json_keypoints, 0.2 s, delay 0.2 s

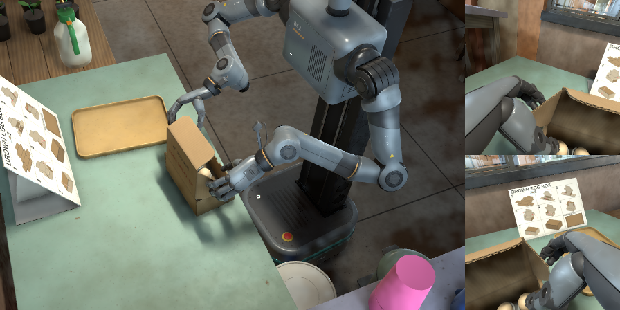R 518 -60 945, 45 54 -71, 79 -62 2, 59, tips 17 8 123, 27 82 125, 6 86 125, -16 85 121. L 526 165 950, 37 -62 -69, -85 -52 0, 59, tips 17 -8 123, 27 -82 125, 6 -86 125, -16 -86 121. Base. Camera 962 914 2080, -35 -54 -76, -87 49 4
{"right": {"points": [464.6, -125.5, 1030.2, 487.0, -35.6, 944.1, 549.5, -84.7, 945.8], "thumb": [16.9, 7.9, 123.4], "index": [26.8, 82.2, 124.8], "middle": [5.6, 85.6, 124.5], "ring": [-16.0, 85.2, 121.2]}, "left": {"points": [480.9, 239.2, 1033.0, 492.2, 144.8, 949.9, 559.5, 185.9, 949.8], "thumb": [16.7, -8.4, 123.5], "index": [26.8, -82.1, 124.8], "middle": [5.6, -85.5, 124.5], "ring": [-16.1, -85.7, 120.7]}, "base": [0.0, 0.0, 0.000]}

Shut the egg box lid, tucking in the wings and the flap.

{"right": {"points": [464.4, -168.4, 1045.7, 485.6, -79.5, 957.3, 556.9, -122.7, 971.3], "thumb": [16.9, 6.0, 123.4], "index": [26.8, 86.3, 124.8], "middle": [5.6, 87.3, 124.5], "ring": [-15.7, 86.9, 121.1]}, "left": {"points": [479.5, 278.8, 1049.4, 490.7, 186.6, 962.6, 566.2, 220.4, 977.1], "thumb": [16.7, -6.5, 123.5], "index": [26.8, -86.1, 124.8], "middle": [5.6, -87.2, 124.5], "ring": [-15.8, -87.4, 120.6]}}
